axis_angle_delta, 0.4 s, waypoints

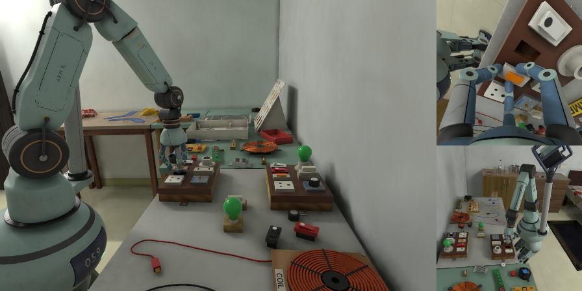R 225 304 75, 0 0 -100, 100 3 0, 28, tips 0 -21 146, 19 11 147, -20 11 146. Base. Camera 498 -531 416, -13 95 -29, 99 12 -5

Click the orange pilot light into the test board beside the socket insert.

position: 0.0 0.0 -0.9; gripper: 1.3; thumb: 0.0 1.0 -0.4; index: -1.5 -0.8 -0.7; middle: 1.5 -0.6 -0.6
base: 0.0 0.0 0.0
